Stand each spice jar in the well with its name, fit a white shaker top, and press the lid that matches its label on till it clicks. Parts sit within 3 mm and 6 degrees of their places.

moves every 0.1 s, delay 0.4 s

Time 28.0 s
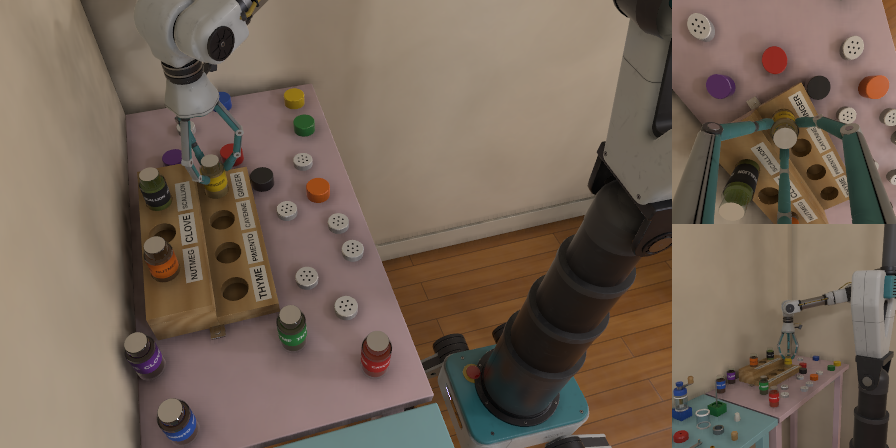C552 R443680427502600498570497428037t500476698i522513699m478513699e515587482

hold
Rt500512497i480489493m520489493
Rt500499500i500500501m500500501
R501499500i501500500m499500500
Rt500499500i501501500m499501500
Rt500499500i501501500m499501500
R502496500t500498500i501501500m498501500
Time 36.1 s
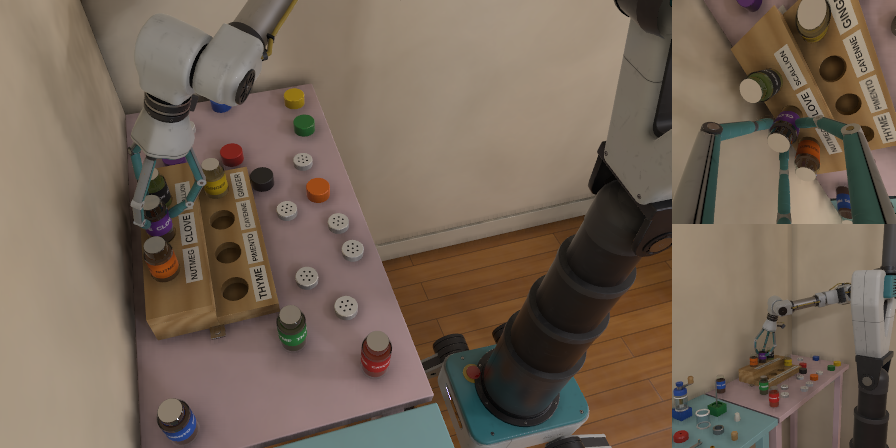C552 R427670393469595491567515428038t500476698i521513698m477514699e508587470

hold
hold
Rt500514497i481490494m521488494
R502500499t500501500i500500501m500500501
Rt500499500i501500500m499500500
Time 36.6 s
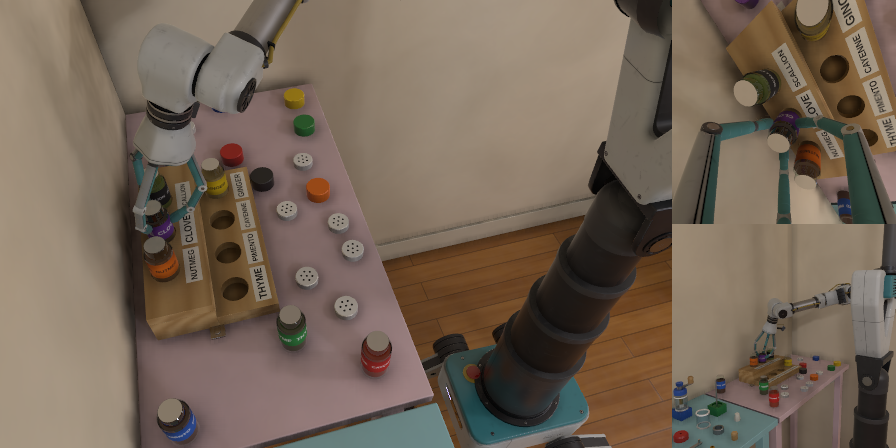C552 R427672394469595491567515428038t500476698i521513698m477513699e507588470

Rt500499500i501501500m499501500
Rt500498499i501501499m499501499
Rt500498500i502501500m499501500
Rt500494501i506503501m496503500
Rt500494501m497502500
Rt500495501
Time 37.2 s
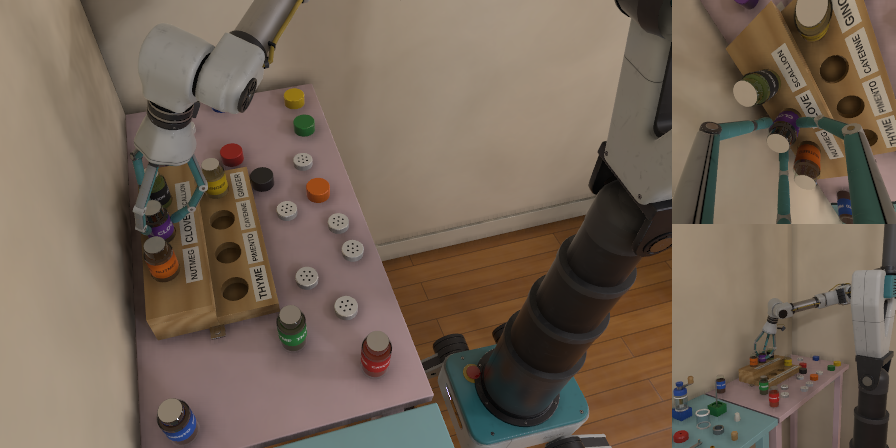C552 R427673394469595491567515428043t500473698i523514699m474515699e508588470

Ri502500500
Rm499500500
Ri501500500
R501497499
hold
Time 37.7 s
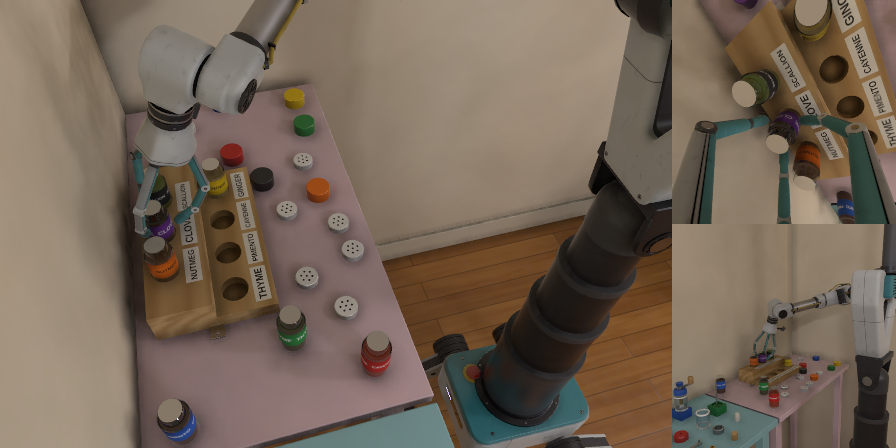C552 R427673393469595491567515428056t500465699i530517699m470517699e508588470

R501491499
R502482499
R505470497501500499500
R510460493
R521460485501500497500
R535470474501500496500
R546483466502500494500
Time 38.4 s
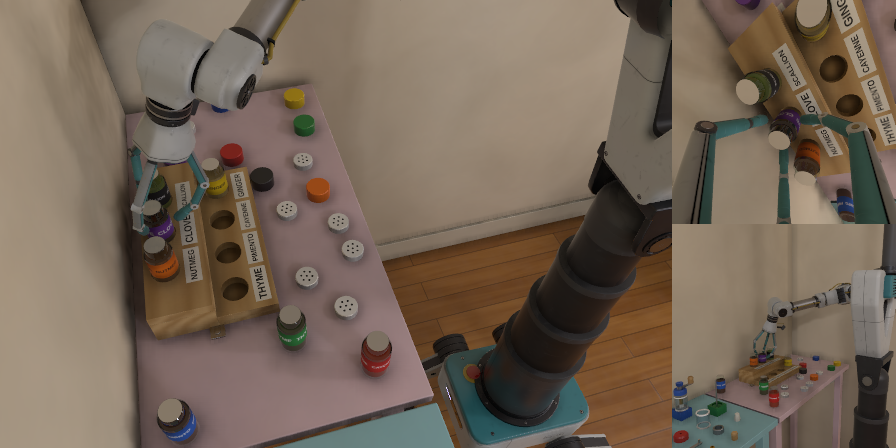C552 R427669393469595491567515428056t500465699i530517699m470517699e507587470

R552495460503500492500e491496482
R554503458503500491500e489498477
R555510458503500490500
R555514458503500489500
R555516459503500489500
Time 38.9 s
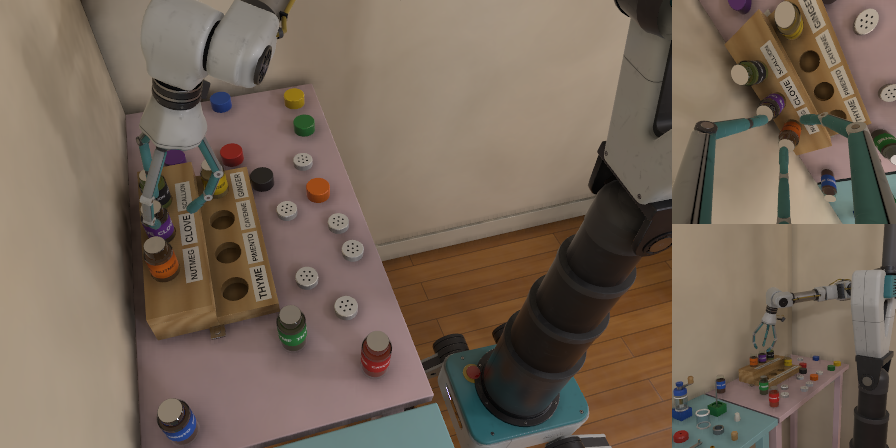C552 R440658384474596492568512428056t500465699i530517699m470517699e506582468

R554517459504500489500
R554518459503499490500
R552518460503499491500
R550518463502500492500e493510467
R542517469502500494500
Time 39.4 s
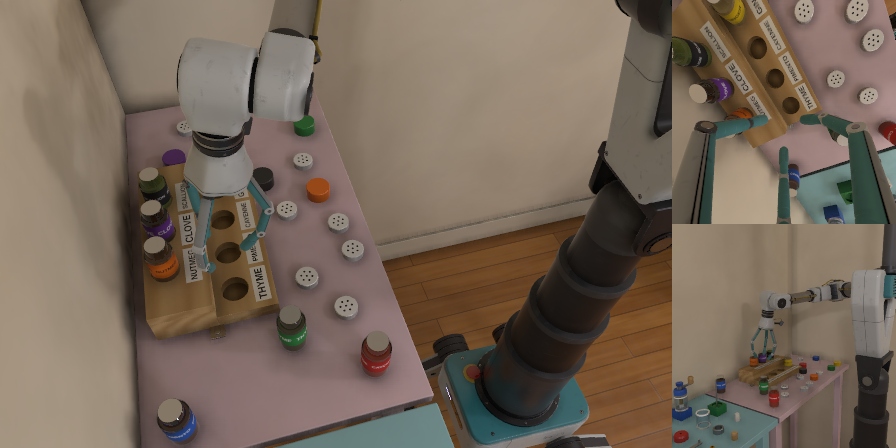C552 R461664367488599496569506428056t500465699i530517699m470517699e501584456

R532514476501500495500
R521510484501500497500
hold
R505502497
hold
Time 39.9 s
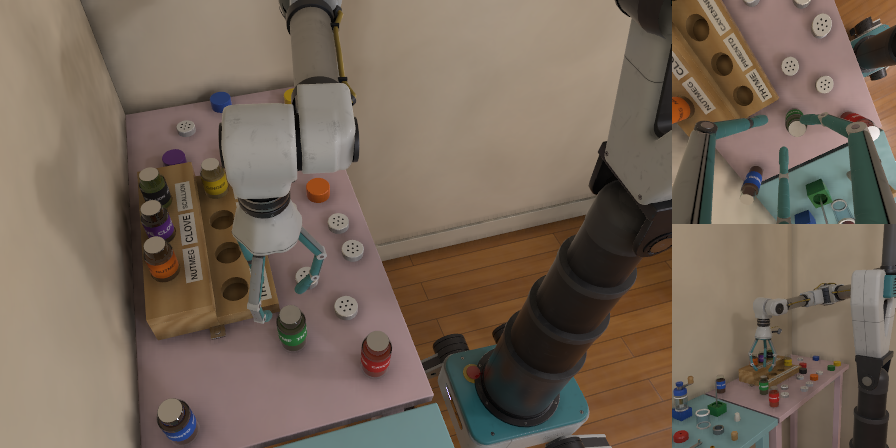C552 R480671354498600500570501429056t500465699i530517699m470517699e498588443

hold
hold
R501506499
R501512499
R501520499
R501523499
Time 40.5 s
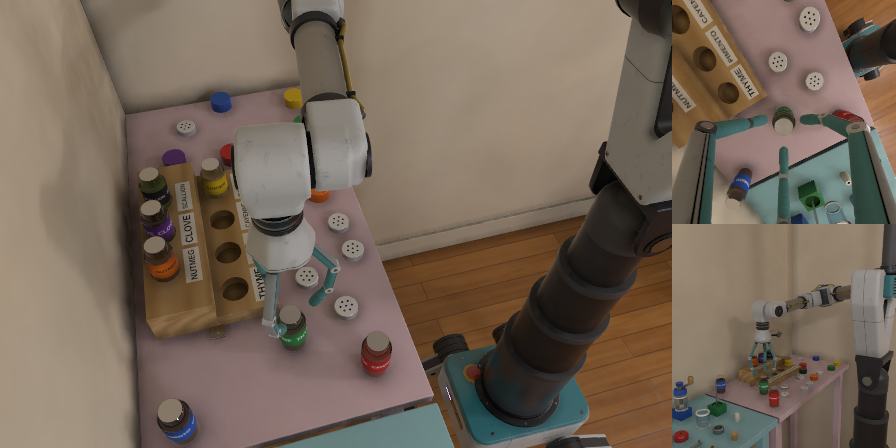C552 R482673352500600500570500429056t500465699i530517699m470517699e498589441

R501523499
R501519499t500502500i498499500m502499500
R501512499t500508500i493496500m507496500
R501508499t500512500i490494500m510495500
Rt500503499i496498499m504498499
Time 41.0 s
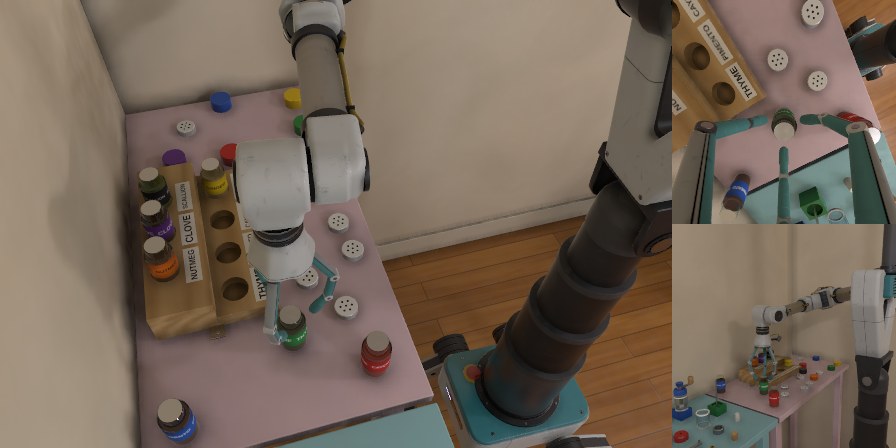C552 R482680352500600500570500429056t500465699i530517699m470517699e498593441

Rt500511497i485491496m515492496
Rt500521493i472484489m528484490
Rt500529490i463479484m536479485
hold
hold
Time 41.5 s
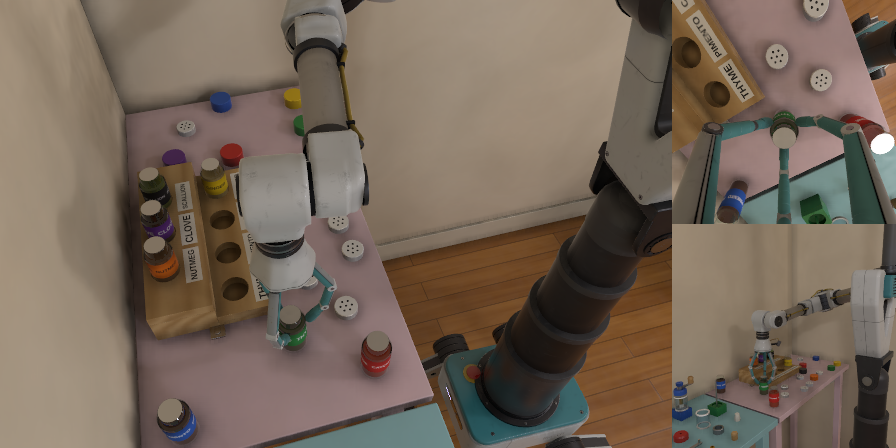C552 R482684351500600500570500429040t500474699i523513699m477514699e498595440

Rm534478485
R501498500
R499489501
R496480504
R485470512
R473466522499500499500
R461470531
R454478537
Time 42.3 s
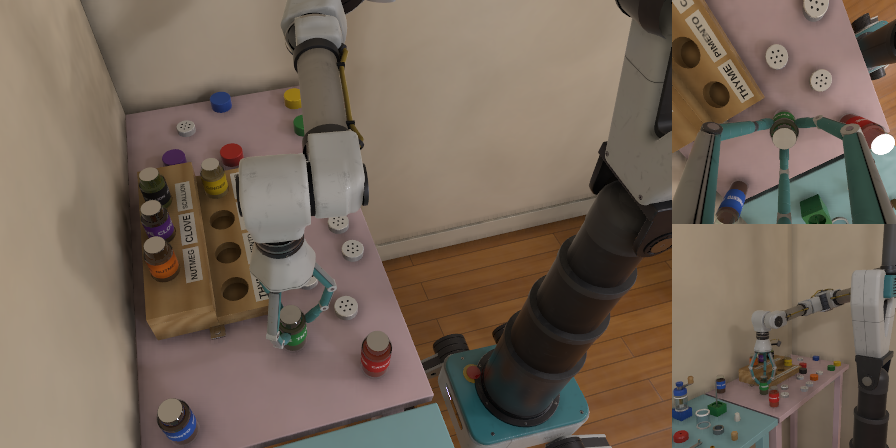C552 R482683352500600500570500429037t500476698i521513699m478513698e498594441

R453487538499500499500i465478484e504489523
R456492535e504491519
R466497528e503496513
R476500520e502498508
R487502511
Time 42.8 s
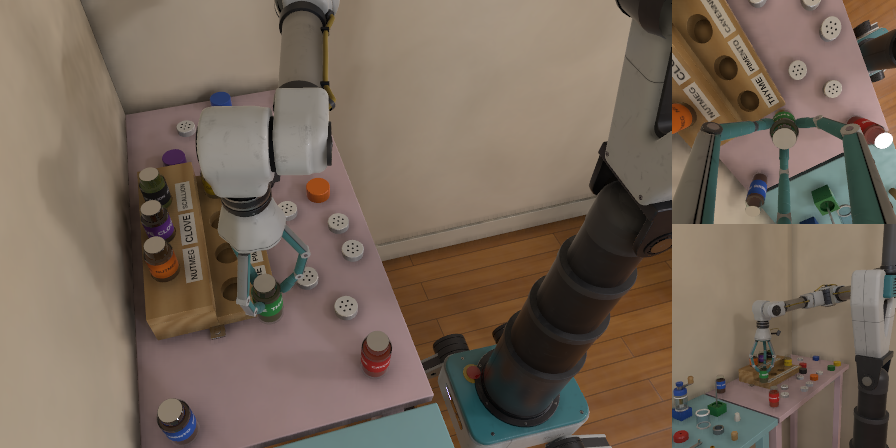C552 R470672362501600499570498429037t500476698i521513699m478513698e499588450

hold
hold
hold
hold
R502503499
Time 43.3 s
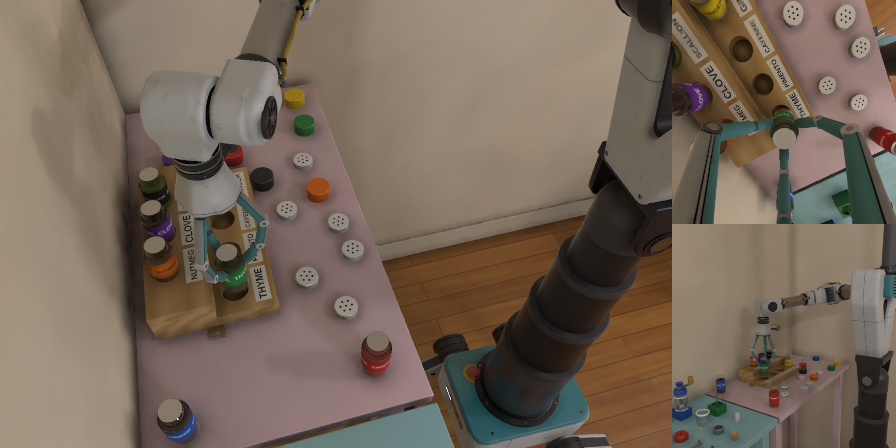C552 R458672372502600498570497429037t500476698i521513699m478513698e500587453

R503508498500500501500
R503512498
R502514499
R501514499
R501513499
R501512499
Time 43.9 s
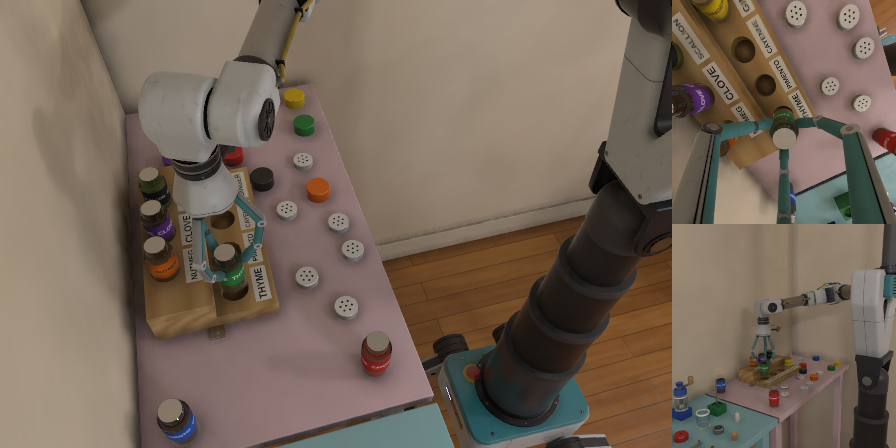C552 R458674372501600498570498428037t500476698i521513699m478513698e500588453

R501510499t500526492i465477484
R501508499
R501505499
hold
R502501500
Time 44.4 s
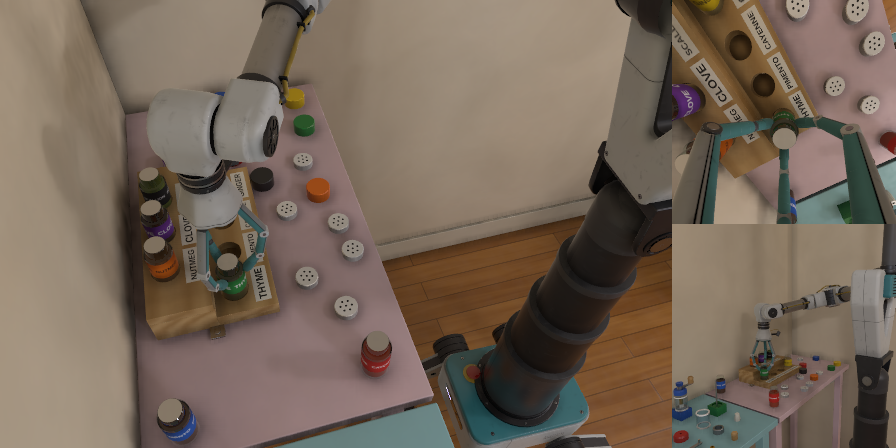C552 R458680372501600498570498429037t500476698i521513699m478513698e501591452

hold
hold
Rt500513497i482488494m518488494
R501500500t500500501i500500501m500500501
Rt500499500i501500500m499500500
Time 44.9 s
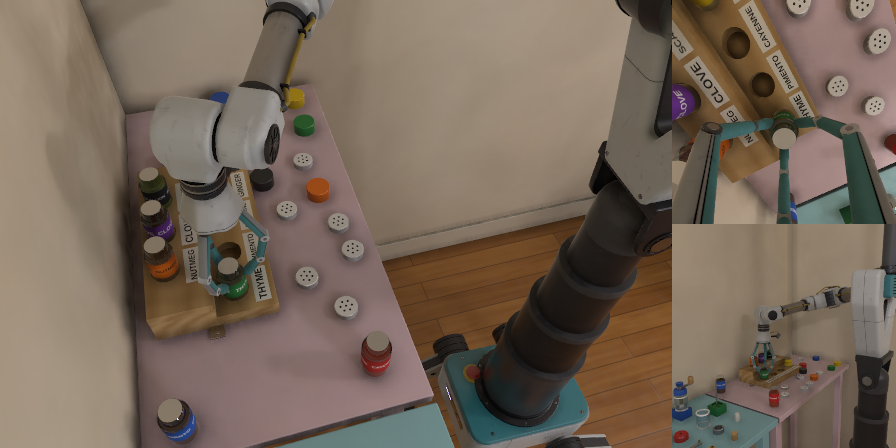C552 R458681372501600498570498429038t500475698i522513699m478513699e501592452

R501499500t500499500i501501500m499501500
Rt500498499i501501499m499501499
R502496499t500498500i502501500m498501500
R502486499t500494500i506503500m495503500
R501475497t500494501
R498466485t500495501
R495464471501500501500m498501501e491483476
R491470452e488485457
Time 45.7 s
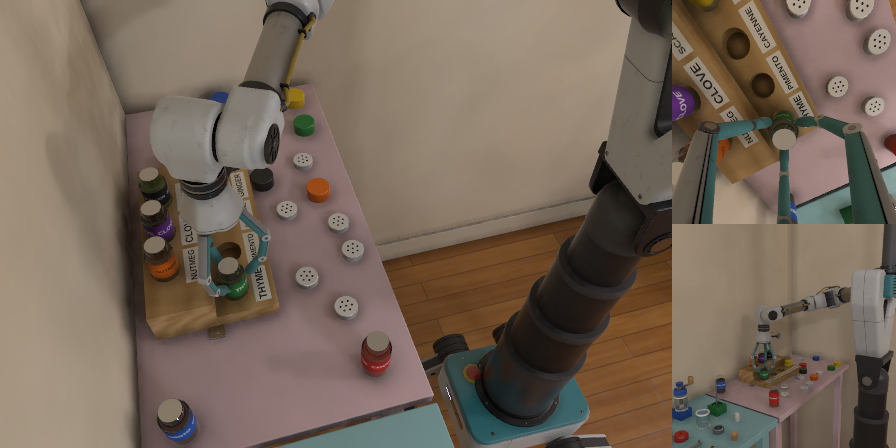C552 R458681372501600498570498429047t500471698i526515699m474516699e501591452

R488479439501500502500t500499500
R487490430500500502500
R486497426500500503500
R486501426500500503500
R486504427500500503500
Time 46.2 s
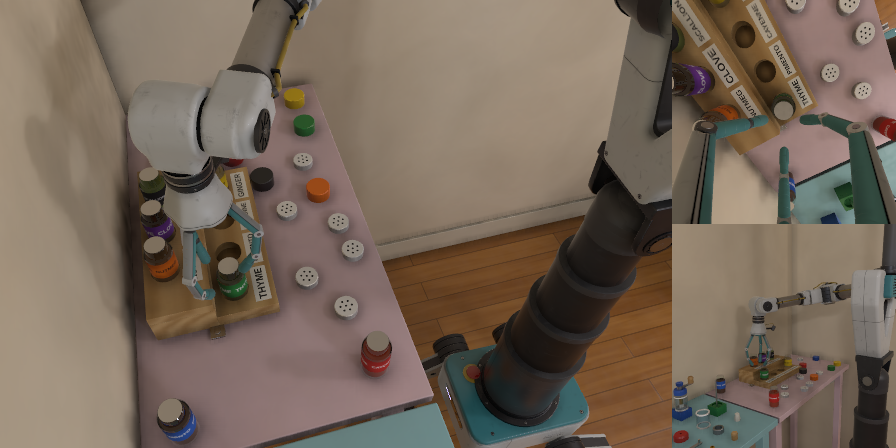C552 R455669360500600499570499428056t500466699i529517699m470518700e497586442

R487505430500500503500e510503421
R488506435500500503500e515502423
R490507448
R493507462
R497505479499500502500
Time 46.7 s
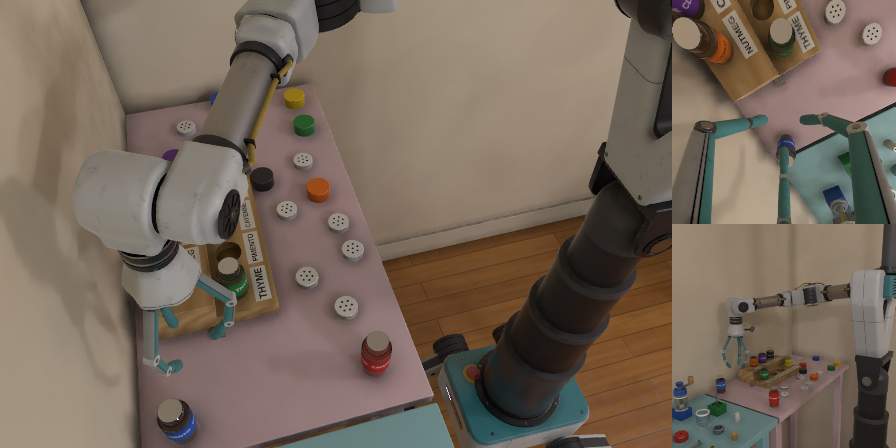C552 R448670332498600499570501429057t500465699i529517699m470518700e496587411

hold
hold
hold
R501505499
R501513499
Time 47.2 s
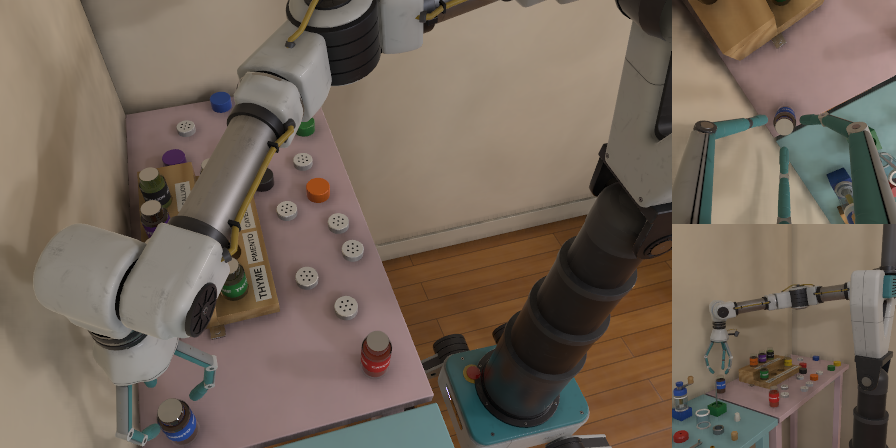C552 R444672317496600499570502428057t500465699i529517699m470518700e501588393

R501521499
R501525499
R501523499
R501519499t500502501i498499501m503498500
R502513499t500508501i494496501m507495500
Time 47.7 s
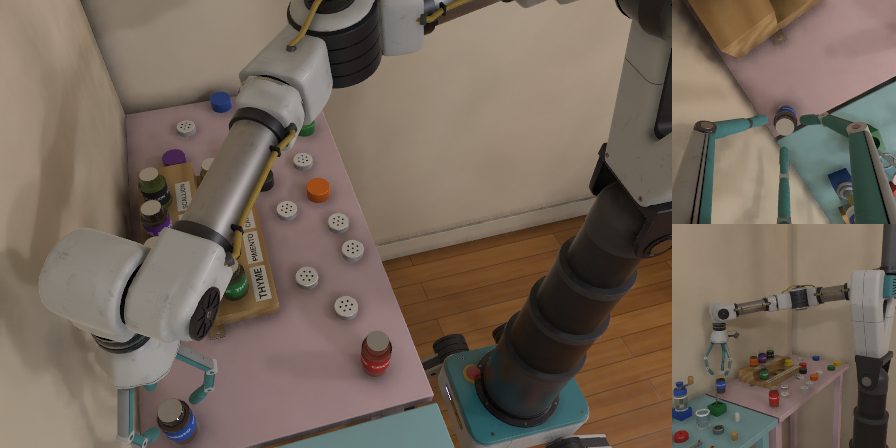C552 R444676317495600498570502429057t500465699i529517699m470518700e501590392

R502508500t500512500i490494500m510494500
R502504500t500505498i494496498m507496498
Rt500513495i482490494m518490494
Rt500524492i470483488m530483488
Rt500530490i463479484m537479484
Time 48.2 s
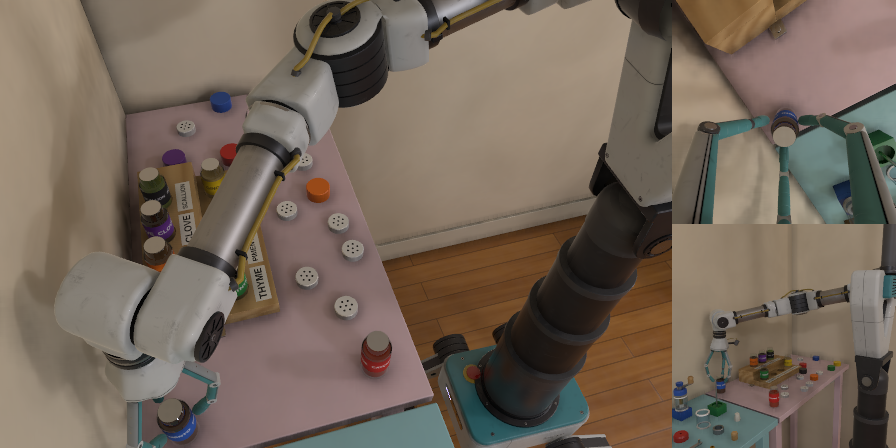C552 R444683316495600499570502428043t500473700i524514700m476514700e503594390

Ri463479484
hold
R502494503
R503486509t500527491
R503476521e486485531
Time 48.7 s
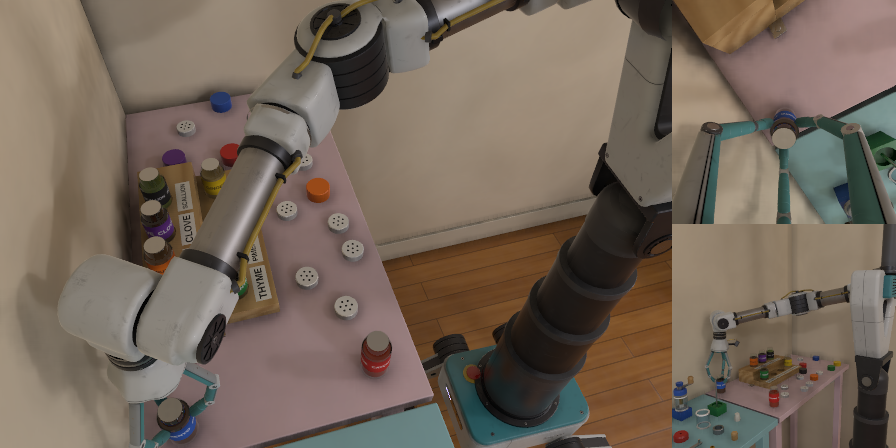C552 R444684317495600499570502428037t500476698i522513698m478512699e503595390

R504466537
R506462550
R507461557
R508462560500500499500
R508462561
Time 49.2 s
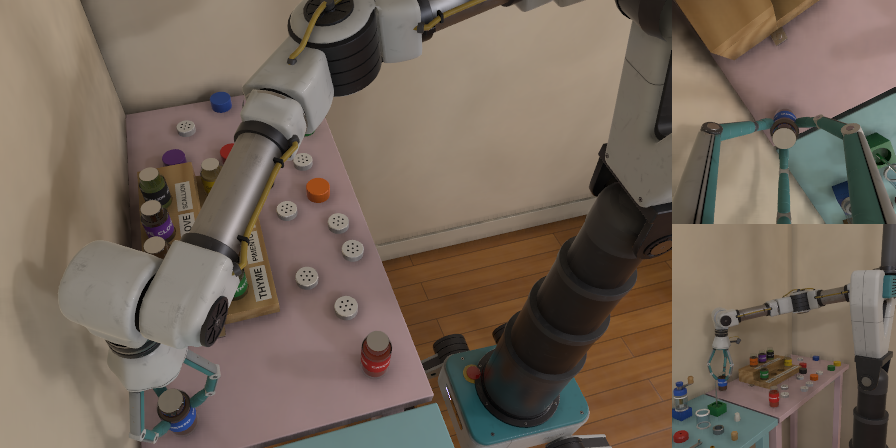C552 R445678322494600499570503429037t500476698i522513699m478512699e500591399

R508464561500500498500
R508464561e502482564
R508467562i463478484m537480484e506482564
R508470563499500499500e508483561
R508476565
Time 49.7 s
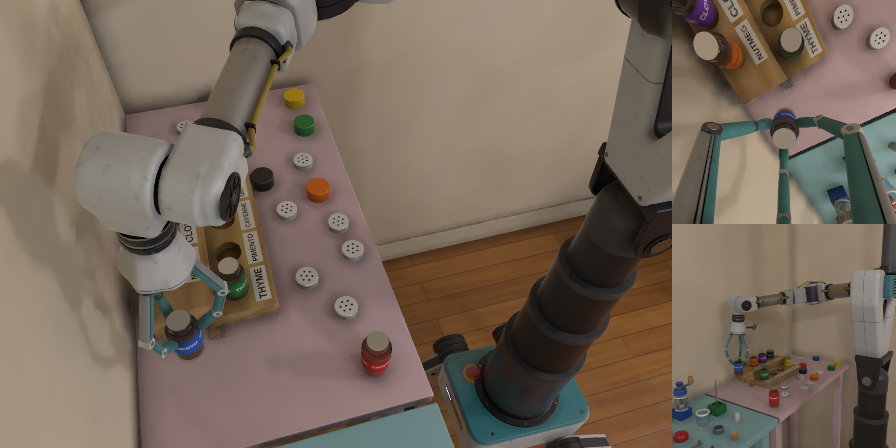C552 R447664345495600498570502429037t500476698i522513699m478512699e495584428

R508483567
R508498565
R507516560500500499500
R506533549
R505545534
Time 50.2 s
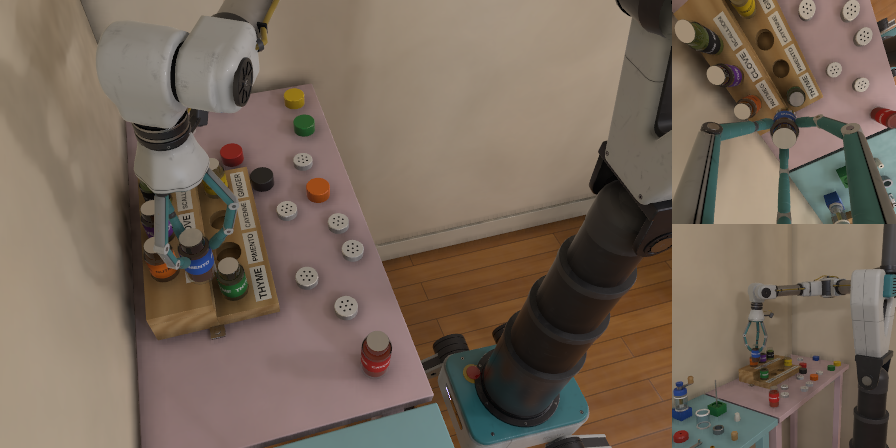C552 R450653371495600497570501428037t500476698i522513699m479513699e499578453

R503546520e508517514
R503539509e504515505
R501526503
R501513501500500500500
hold
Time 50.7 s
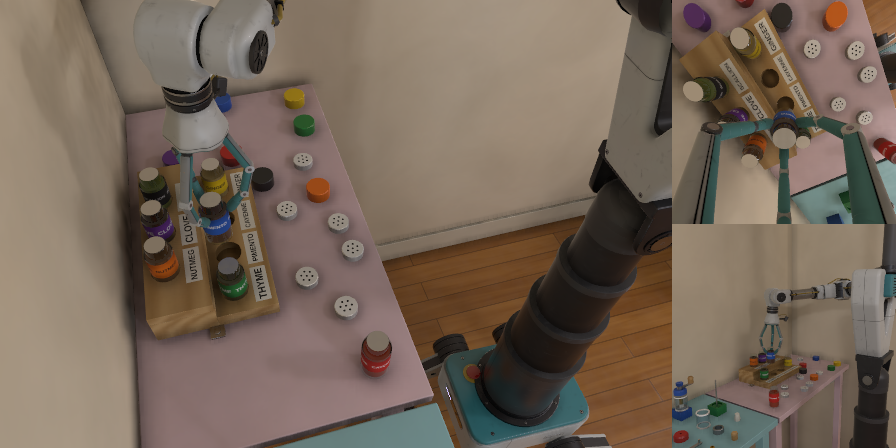C552 R452665389497600496570500428037t500476698i522513699m479513699e506584468

hold
R502499499
hold
R502499499
R502503498
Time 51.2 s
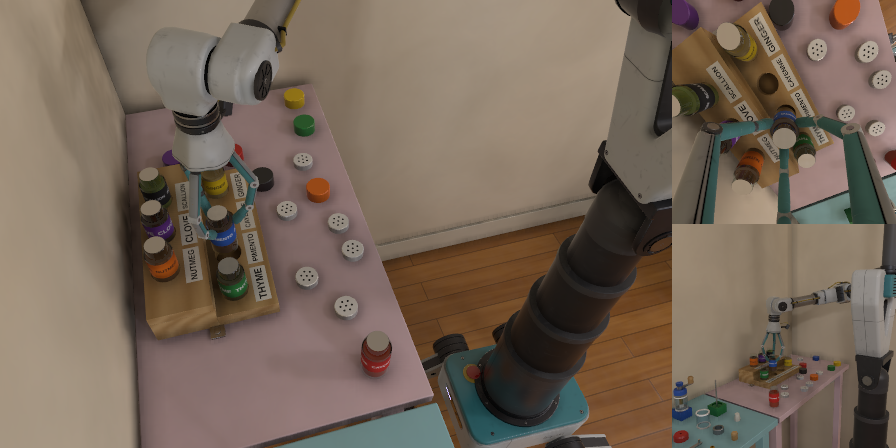C552 R452672391497600496570500428037t500476698i522513699m479513699e506586468

R503508498501500500500
R503512498
R502514498
R501514498
R501513499
R501512499
R502510500t500526492i462478483m537480483
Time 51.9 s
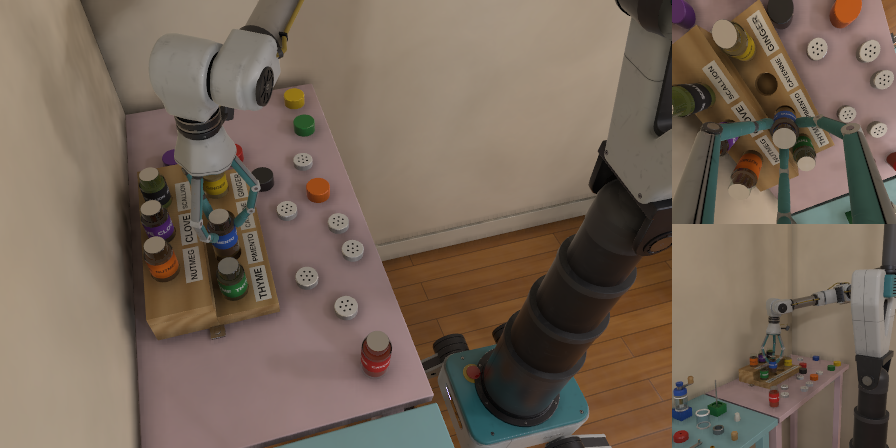C552 R453675390497600497570500428037t500476698i522513699m479513699e506588467

R502508499
R502505499
hold
R501501499
hold
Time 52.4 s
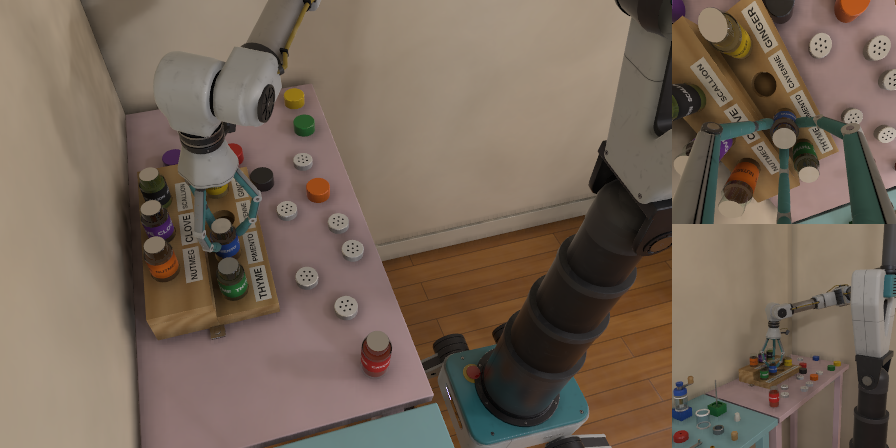C552 R453681390497600497570500429037t500476698i522513699m479513698e506590467

hold
Rt500520495i471484489m528484489
R501500500t500507498i490494497m510495497
Rt500499500i501500500m499500500
R501499500t500499500i501501500m499501500
Rt500498500i501501500m499501500
R502496499t500498500i501501500m499501500
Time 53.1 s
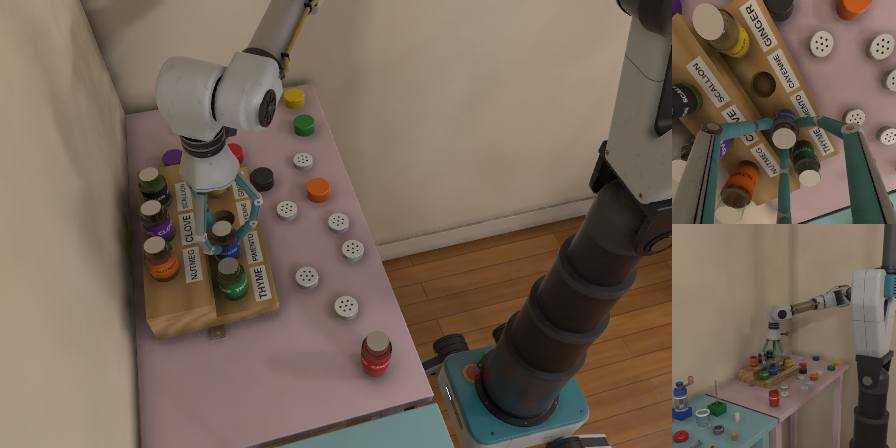C552 R453681390497600497570500429041t500474698i524514699m477514699e506591466

R502486499t500494500i505502500m495503500
R503473498t500494501i505503500m493503500
R510461493t500495501m495502500
R520456485t500497501m498501501e498481502
R534462473i501500501e496483497
R546472463501500499500
R555485457
